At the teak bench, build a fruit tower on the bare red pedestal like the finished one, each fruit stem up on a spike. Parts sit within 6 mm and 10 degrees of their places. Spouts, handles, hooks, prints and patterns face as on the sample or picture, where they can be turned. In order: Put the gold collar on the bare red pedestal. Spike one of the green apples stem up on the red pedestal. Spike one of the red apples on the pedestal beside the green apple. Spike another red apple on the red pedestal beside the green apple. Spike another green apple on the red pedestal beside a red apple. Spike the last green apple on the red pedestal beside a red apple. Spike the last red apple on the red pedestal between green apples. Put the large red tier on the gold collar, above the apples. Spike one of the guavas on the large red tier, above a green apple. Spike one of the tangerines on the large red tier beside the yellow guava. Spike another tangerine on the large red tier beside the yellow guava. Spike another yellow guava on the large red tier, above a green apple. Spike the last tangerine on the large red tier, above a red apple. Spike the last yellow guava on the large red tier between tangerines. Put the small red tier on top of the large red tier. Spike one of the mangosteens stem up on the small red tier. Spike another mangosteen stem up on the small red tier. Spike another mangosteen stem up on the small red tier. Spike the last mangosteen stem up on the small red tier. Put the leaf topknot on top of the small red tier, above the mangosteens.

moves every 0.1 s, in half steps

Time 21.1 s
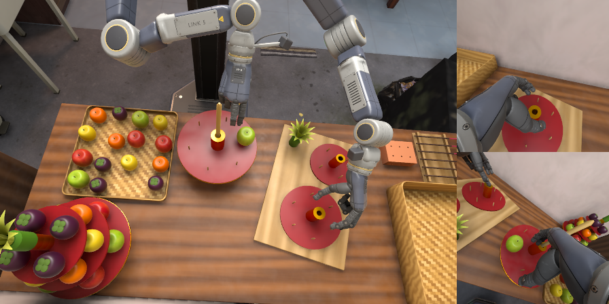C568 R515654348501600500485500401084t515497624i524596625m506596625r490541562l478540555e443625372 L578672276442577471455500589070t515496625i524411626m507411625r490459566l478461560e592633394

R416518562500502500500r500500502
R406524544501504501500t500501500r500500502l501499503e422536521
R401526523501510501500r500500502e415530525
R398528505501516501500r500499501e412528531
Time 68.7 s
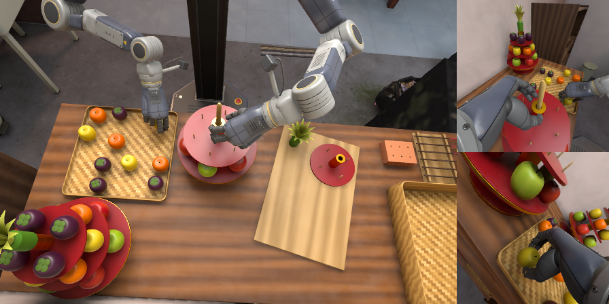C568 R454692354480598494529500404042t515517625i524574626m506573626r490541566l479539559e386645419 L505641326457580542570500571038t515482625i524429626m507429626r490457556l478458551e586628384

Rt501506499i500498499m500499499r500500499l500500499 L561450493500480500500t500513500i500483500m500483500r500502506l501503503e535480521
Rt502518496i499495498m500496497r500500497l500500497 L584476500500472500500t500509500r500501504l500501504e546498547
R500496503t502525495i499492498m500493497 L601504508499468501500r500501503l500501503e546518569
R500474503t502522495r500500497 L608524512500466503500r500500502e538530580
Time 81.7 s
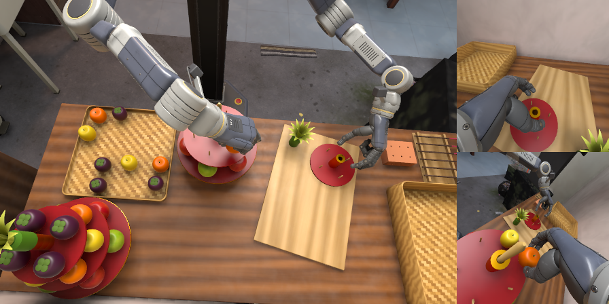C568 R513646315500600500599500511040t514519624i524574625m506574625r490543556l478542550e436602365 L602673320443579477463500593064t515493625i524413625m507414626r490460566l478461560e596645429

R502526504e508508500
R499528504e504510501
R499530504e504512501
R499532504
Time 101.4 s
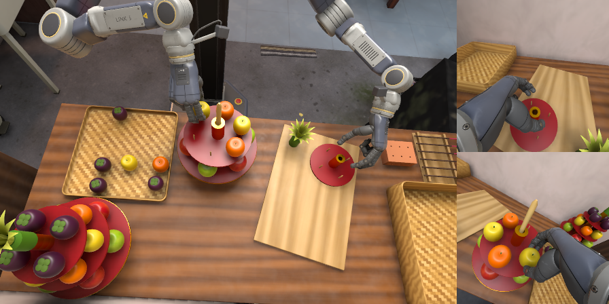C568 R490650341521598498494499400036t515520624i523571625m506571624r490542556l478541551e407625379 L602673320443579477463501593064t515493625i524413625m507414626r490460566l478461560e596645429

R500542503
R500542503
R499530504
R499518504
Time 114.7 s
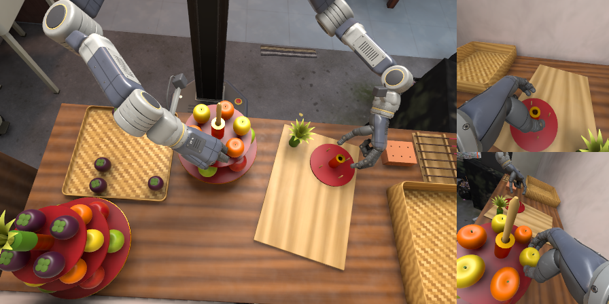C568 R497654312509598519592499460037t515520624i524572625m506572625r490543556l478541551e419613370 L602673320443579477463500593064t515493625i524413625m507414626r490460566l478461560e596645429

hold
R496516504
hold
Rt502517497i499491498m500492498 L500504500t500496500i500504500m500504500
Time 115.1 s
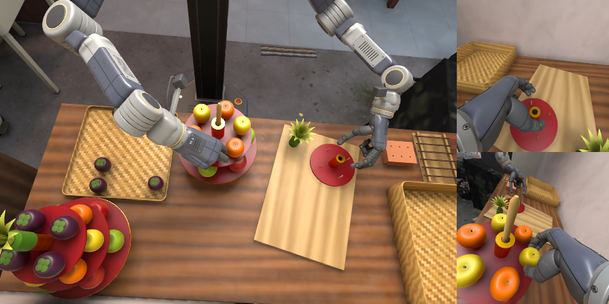C568 R497654312509598519592499460037t515520624i524572625m506572625r490543556l478541551e419613370 L602673320443579477463500593064t515493625i524414625m507414626r490460566l478461560e596645429

R496506504t501506499i500497499m500497499 L499526501t500489500i500512500m500512500
R497494503t500499500i500501500m500501500 L496548502t500489500i500512500m500512500
R497472503t500498500i500502500m500502500 L497552500t500489500i500512500m500513500
R494446503t500498500i500503500m500503500 L499542501t500490500i500512500m500513500
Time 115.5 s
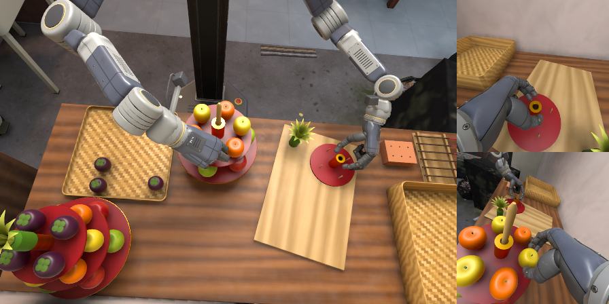C568 R497650312508598519592500460041t515518624i524574625m507574625r490543556l478541551e419612369 L602683319443579477463500593038t515481625i524428626m507428626r490460566l478461560e593648428

R482434502497500500500t500497500i500504500m500504500 L499524504501500499500t500490500i500513500m500513500
R468444503494500503500t500494500i500508500m500507500r500498504l500500503e476466500 L497508506t500490500i500513500m500512500
R442472498492502503500i499506500l500499503 L497500503t500498500i500506500m500506500
R418502492490502505500r500498507l501498506 L497500503500500500500t500495498i499502499m499503498
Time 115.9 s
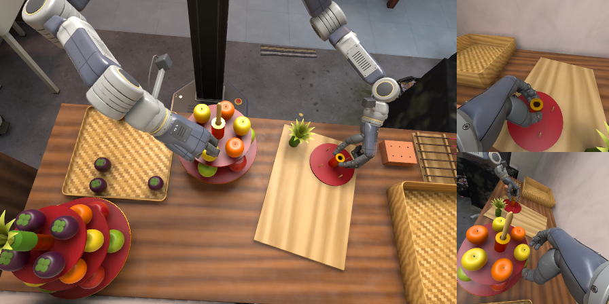C568 R487641311506599514591500459053t515513624i524581625m507581625r490541559l478541553e412606370 L602685320443579477463500593024t515477625i524438626m507438627r490460566l478461560e592649428

R406522490490502505500l500499504 Lt501487496i499503497m499504496r500499498l501499498
R403534493490502505500l500500503 Lt501480494i498506497m499506496r500500497
R405538494487502505500r500500502l500500502e444522535 Li499507498m500508497r500500497l501499497
R405540497487502505500r500500502e445518536 L499492501i499508498r500500497
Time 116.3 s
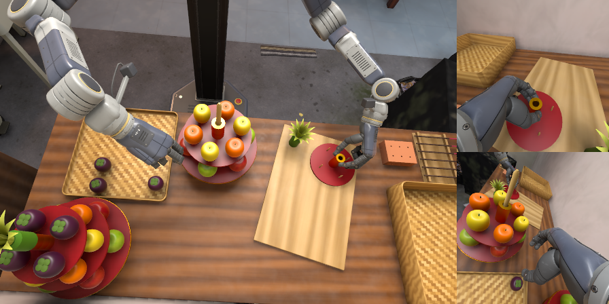C568 R466649309503600505591500458055t515512624i524582625m507581625r490540564l478540558e400611377 L602686320443579478463500593022t515474624i524437625m506437625r490460563l479460557e592649428

R407542499489504506500r500500502 L499468501t501483496m500509497r500500497l500500498e514488502
R405544500489504506500r500500502l500500501 L497438503r500500497l500500498e523480505
R405544503489502506500 L492412506r500500497l500500498e524476506
R405546506489502506500 L482396511e526472507
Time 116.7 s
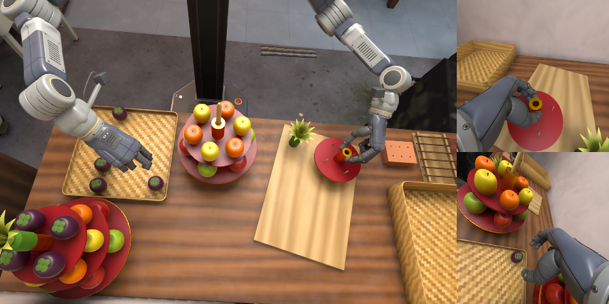C568 R445659309498600497590501456055t515512624i524582625m507581625r490540566l478540559e389616387 L601671320443579477463500593022t515474624i524437625m507436626r490460560l479460554e596645429

R406544509487502505500l501499501 L470392516500502497500r500499497l500499498e524472509
R406544514487502505500 L460396520e522474509
R409546520489502506500 L449400521500502500500e522474506
R412548522489504506500 L443404521500502500500m499510496r500499498l500499498
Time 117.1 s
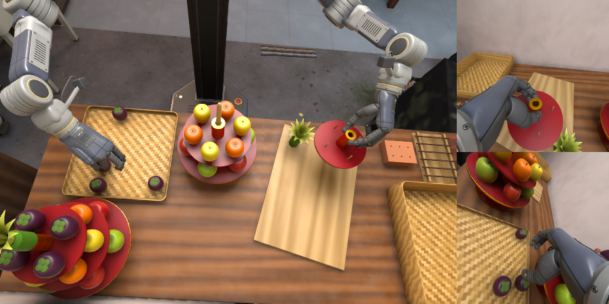C568 R425669312494599488589500454055t515512624i524582625m507581625r490540566l479539560e381623399 L592649324444580478464500593022t515474624i524437625m507436626r490459557l478459553e601639432

R420548525490502505500 L434410519
R433548526490502505500 L427416517501502499500
R456542519493502505500 L421422515r500498499e523464481
R478532512 L418426512500502500500e524460473
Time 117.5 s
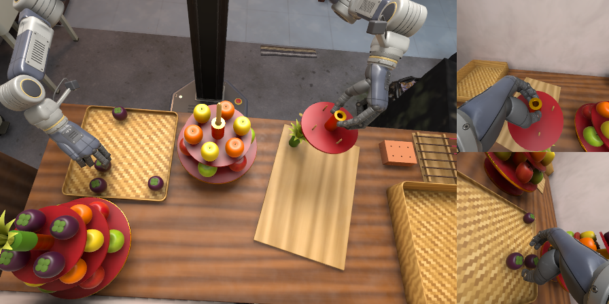C568 R412679316491598482588500453055t515512624i524582625m507581625r490540566l479539560e379630410 L575631328445581479465500594022t515474624i524437625m506437626r490457556l478458551e605633430

R492516506499500501500 L414430508500502500500e521460462
L410434507e518456451
L405438506500502500500e514452443
L404442504501502499500e511450434
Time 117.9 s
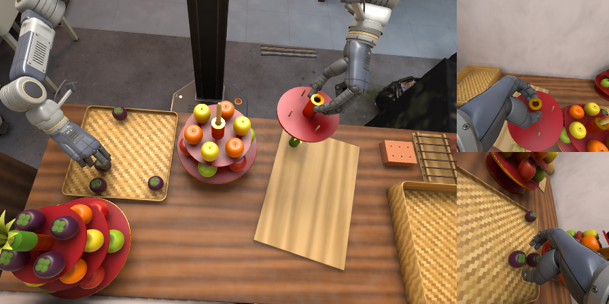C568 R412680316490598482588500453055t515512624i524582625m507581625r490540566l479539560e379632411 L555617329446581480466500594022t515474624i524437625m506437626r490457555l478458551e609623420

L402446503501502499500e504442425
L401450502e496440421
L400452500500502500500e486438414
L397456500e475438409
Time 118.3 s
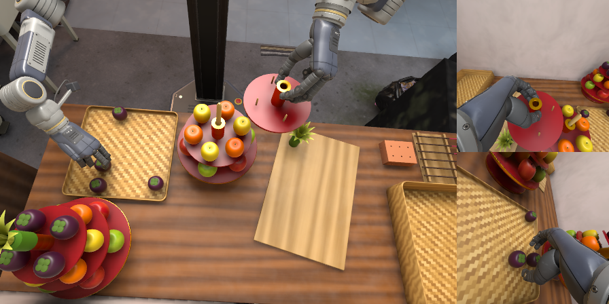C568 R412680316490598482588500453055t515512624i524582625m507581625r490540566l479539560e379631411 L533606329446582481467500594022t515474624i524437625m506437626r490457555l478458551e608610403

L395460499500502500500e462436408
L395466499500502500500e451438412
L399482497500502500500e441448419
R500500503 L408498497e445464433
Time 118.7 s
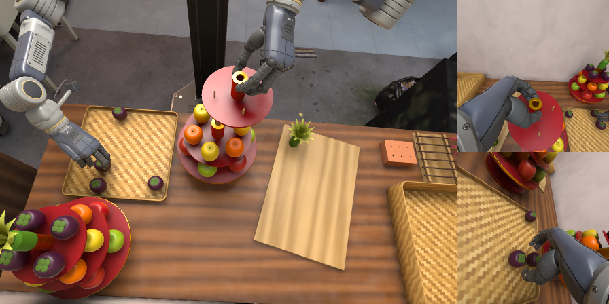C568 R412680316490598482588500453055t515512624i524582625m507581625r490540566l479539560e379631411 L510601329447583482468500595022t515474624i524437625m506437626r490457555l478458551e598597384

L438512500500502500500
L469522501
L490518502500500500500
L499506504
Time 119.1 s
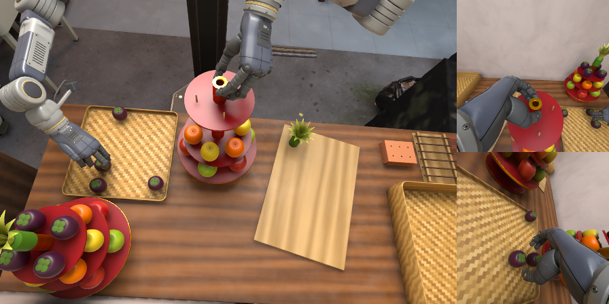C568 R412680316490598482588500453055t515512624i524582625m507581625r490540566l479539560e379632411 L503605328447583483469500595022t515474624i524437625m506437626r490457555l478458551e592595378

hold
hold
hold
hold
L504500501
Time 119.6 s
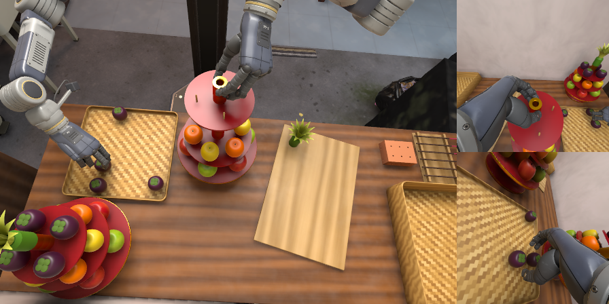C568 R412680316490598482588500453055t515512624i524582625m507581625r490540566l479539560e379632411 L503605328447583483469500595022t515474624i524437625m506437626r490457555l478458551e592595378

R501498501 L506500503
hold
R501498501
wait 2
Rt500492500i500508500m500509500 L500506503499498501500
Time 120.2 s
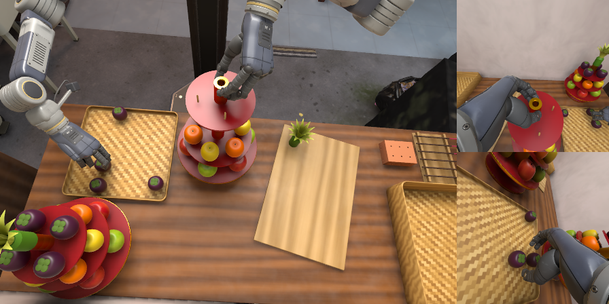C568 R412680316490598482588500453055t515512624i524582625m507581625r490540566l479539560e379632410 L504605328447583483469500595022t515474624i524437625m506437626r490457555l478458551e593596378

Rt500489500i500511500m500511500 L497516503497496503500t502484496i498509497
L497528503
L500536503
L502540504
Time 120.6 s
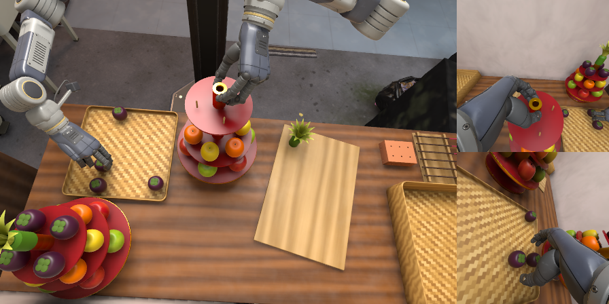C568 R412680316490598482588500453076t515501624i524592625m507592625r490540566l479539560e379632410 L503611328446582481467501594022t515474624i524437625m506437626r490457555l478458551e593600379

L502542504e505524510
L501556501e506530514
L501568501e506540517
L500562503e505538515
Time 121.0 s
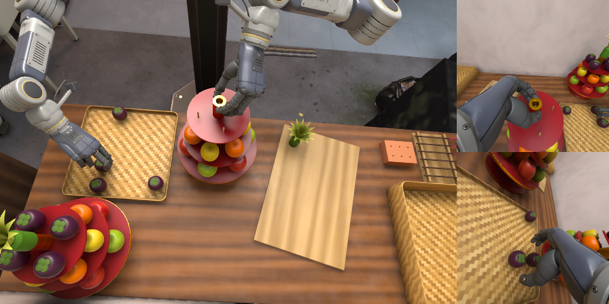C568 R412680316490598482588500453076t515501624i524592625m507592625r490540566l479539560e379631411 L503624328446582481467500594022t515474624i524437625m506437625r490457555l478458551e595607382

L500546503e505530513
L503532503e500522508
L500524503e500516506
L500512503
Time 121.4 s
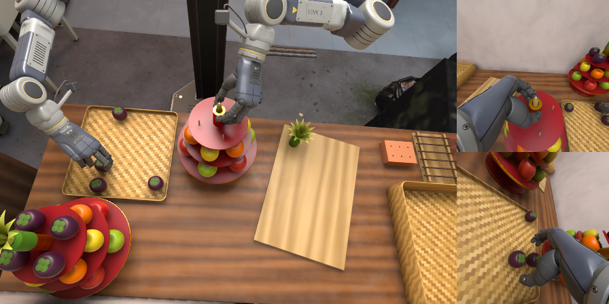C568 R412680316490598482588500453076t515501624i524592625m507592625r490540566l479539560e379631410 L503632329446582481467500594022t515474624i524437625m506437625r490457555l478458551e595613384

hold
hold
hold
R503526500t500511500i500491500m500491500 L501500501t500491498i499504499m500504498
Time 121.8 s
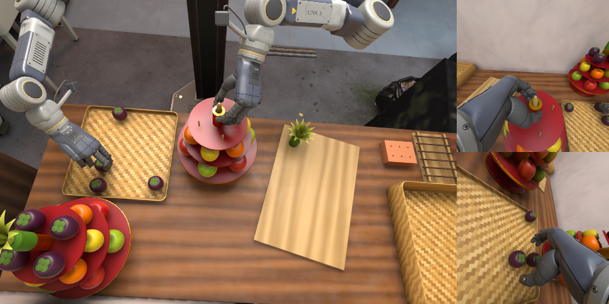C568 R412681316490598482588500453076t515501624i524592625m507592625r490540566l479539560e379631410 L503632329446582480467501594022t516474624i524438625m506437625r490457555l478458551e595613384

R503552500t500514500i500488500m500488500 Lt499500500i500500501m500501500
R503556500t500514500i500488500m500488500 Lt500501500i500498500m500498500
R501544501t500512500i500488500m500488500 L503494503t500503500i500497500m500497500
R500524503t500510500i500488500m500488500e504506498 L509474505t500503500i500496499m500496500
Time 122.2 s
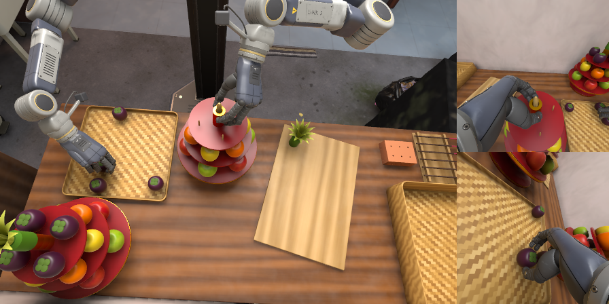C568 R412692316490598482588500453047t515516624i524578625m507578625r490540566l479539560e383636410 L503632328446582481467500594026t515477625i524435625m506435625r490457555l478458551e595613384

R500508503t500501500i500488500m500488500e499498499 L517452508t500507500i500491500m500490500r500501502l500501501
Rt500501500i500499500m500501500 L534444507499504501500t500514500i500484500m500483500r500504504l500500503
Rt502514498i499497499m499499499r500500497l500501498 L550450505499510504500t500520500i500477500m500477500r500501505l500501503
Rt503527494i499494498m499495497l500500497 L571480500500514506500t500517500i500480500m500481500r500501503l501502506e550516576
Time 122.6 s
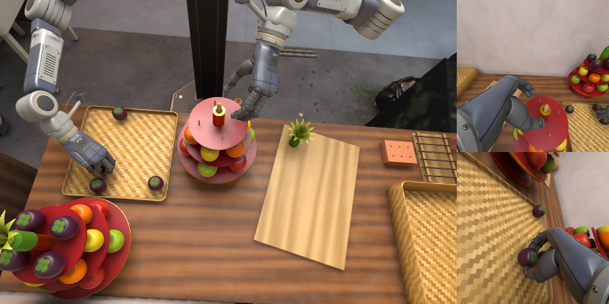C568 R412693316490598482588500453040t515519624i524574626m506573625r490540565l479539559e382636410 L512621329444581483472500596064t515494625i524415626m506414626r490459560l478459554e600609389

R501496501t503526494i499490498m499491497l501500497 L587512493500518508500t500510500r500500506e546542598
R503472503t502526493i499483496m500486496r500500497l501500497 L594532489500520508500l500500503e534554602
R506440503 L594544489500520508500r500501504l500500502e518554593
R516416509i498482496r500500497l500500498 L592550492500520508500
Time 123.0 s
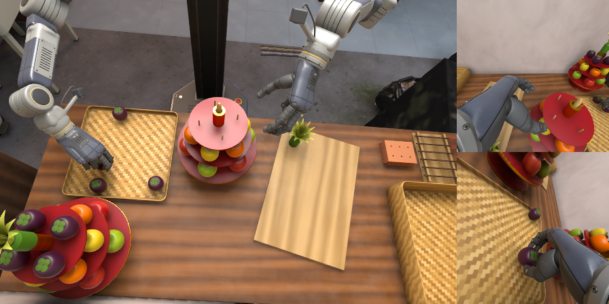C568 R413684316490598482588500453037t515521624i524574625m506572625r491540561l479539555e380634410 L532628327436577493486498599078t515500625i524407625m506407626r490460565l478460558e608619410

R535404518i498484496r500500497l500500498 L589554492499520507500r500500501
R555408526e480468498 L587556493499520507500
R567416531t502527492r499501497l500501498 L586558495500520506500l501500501
R575424533 L585560496500520506500
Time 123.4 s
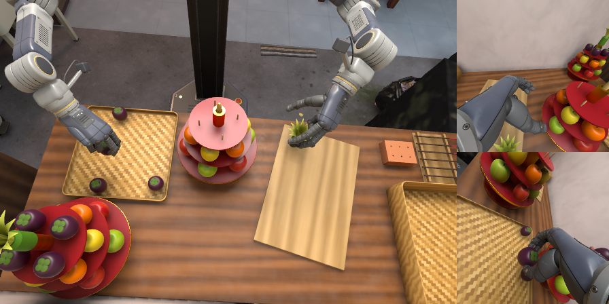C568 R426665321490598482588500453037t515521624i524573625m506572625r490541558l479540553e376627411 L552641325432573503501497600078t515500625i524407625m506407626r490460566l479461559e606630421

R579428535 L583564498499522507500
R581432536r500501498l500501499e499470475 L579566502499522507500e490516493
R579432535e501466469 L577566505500520506500e494506486
R582432534e510464460 L575570509500520506500e492504476
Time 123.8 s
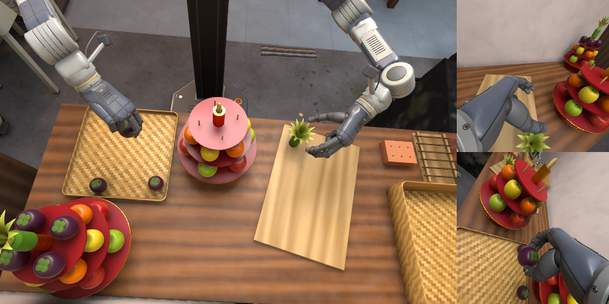C568 R444649329490598482588500453037t515521624i524573625m506572625r490542556l478541552e376621405 L569656325428568514517498599078t515500625i524407625m506407626r490460566l479461560e603634421

R584434533e515462454 L570574515499520507500e492504471
R585434532t503527492r500502499l500501499e522462447 L562580521499520507500
R585434529e530456441 L552582523500520506500
R585434526e538452437 L530582527500518506500
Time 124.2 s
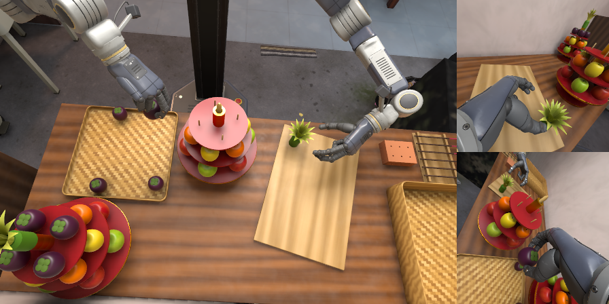C568 R463635335490598482588500453037t515521624i524573625m506572625r490543556l478542551e380611394 L582673330427564525532499595078t515500625i524407625m506407626r490460566l479461560e601634414

R586434524e548450436 L506578529500516506500
R587434520e555446437 L487558526502512504500
R586436516e562442441 L481534518501508501500
R588436510e570444444 L488514510
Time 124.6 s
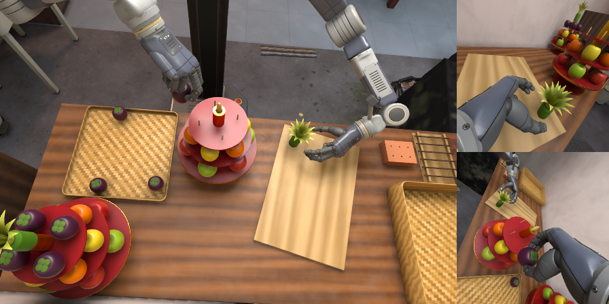C568 R483621338490598482588500453037t515521624i524573625m506572625r490543555l478542551e392599380 L580684335427561531539500592078t515500625i524407625m506407626r490460566l479461560e598637410

R589436503e580446448
R592442494e590450455
R593452487e590458463
R588478483e588474472
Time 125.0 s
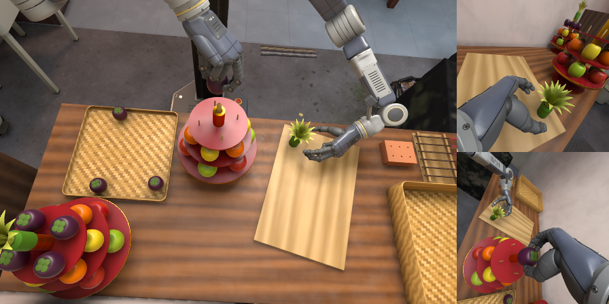C568 R504610336490598482588501453037t515521624i524573625m506572625r490543555l478542551e411588369 L580685335427561531539500592078t515500625i524407625m506407626r490460566l479461560e598637410

R578506479e576492480
R554544482e546516488
R532572489
R513572495
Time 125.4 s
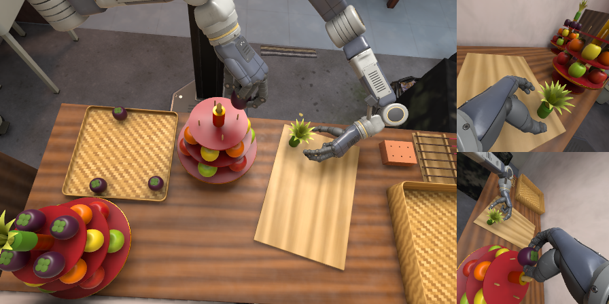C568 R515621332490598482588501453037t515521624i524573625m506572625r490543555l478542551e423590366 L580685335427561531539500592078t515500625i524407625m506407626r490460566l479461560e598638410

R503554500
R497528503 L497498503
hold
hold
hold
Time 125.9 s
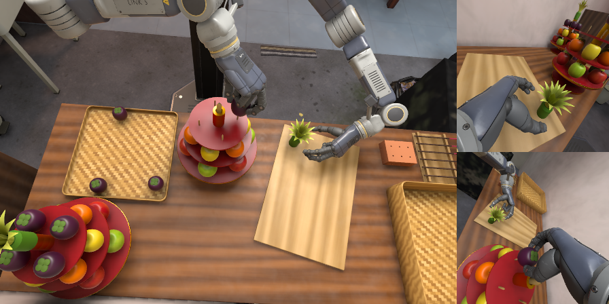C568 R515626332490598482588500453037t515521624i524573625m506572625r490543555l478542551e422595366 L580685335427561531539500592078t515500625i524407625m506407626r490460566l479461560e598638410

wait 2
R496498502 L494496503
hold
R496498502
hold
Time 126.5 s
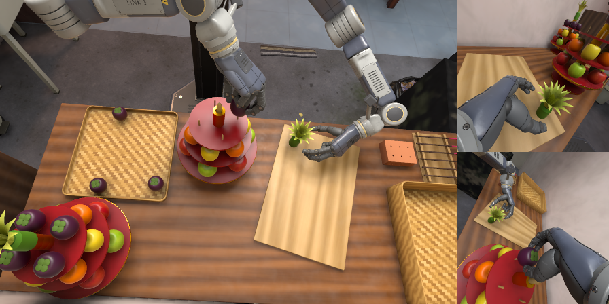C568 R515626331490598482588500453037t515521624i524573625m506572625r490543555l478542551e422595366 L579684335427561531539500592078t515500625i524407625m506407626r490460566l479461560e598638411

R497500503
hold
R496508502
R494516497
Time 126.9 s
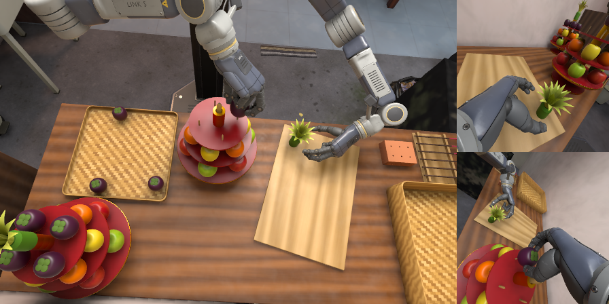C568 R515627331490598482588500453037t515521624i524573625m506572625r490543555l478542551e422595366 L579684335427561531539500592078t515500625i524407625m506407626r490460566l479461560e598638410

R496524499
R497528500e496512502
R497530503e496512502
R497534503t504527492i497484496e499516501
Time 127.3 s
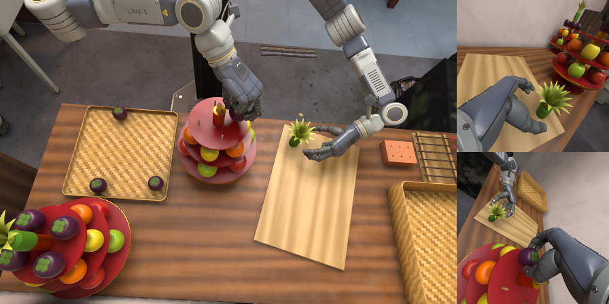C568 R515632331491598481588499453037t513520624i524573625m506572625r490543555l478542551e421597367 L579684335428561531539500592078t515500625i524407625m506407626r490460566l479461560e598637410

R497544503e501522501 L497500500
R496546502e494522503
R496536502t506528492i498486497m500489497
R496524502
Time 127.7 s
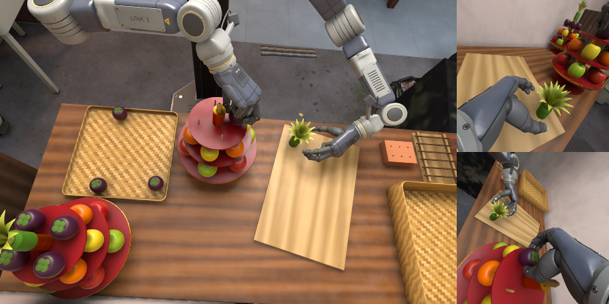C568 R515636331491598481588499453037t514520624i523573625m506571624r490543555l478542551e420600367 L579684335427561531539500592078t515500625i524407625m506407626r490460566l479461560e598637410

Rt503527493i499486497m500488497
hold
R496516502t502521495i500489498m500491497
R496508502t501507499i500496499m500497499
